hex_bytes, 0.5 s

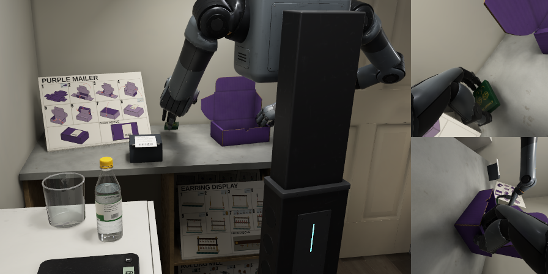R 272 549 1747, -21 79 58, -94 -1 -33, 4, tips 18 39 122, 25 58 123, 6 60 122, -14 59 123. L -139 543 1751, -21 98 5, 1 6 -100, 66, tips 17 -7 124, 27 -90 125, 6 -90 125, -16 -85 121. Base. Camera 1457, 1 33 95, 100 -2 0

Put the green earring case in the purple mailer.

800800800800800800FFF7F67F380C80080080080081580980A7A47D69DD90756790982CC3C75E800800800800800800800800800800800800800800800
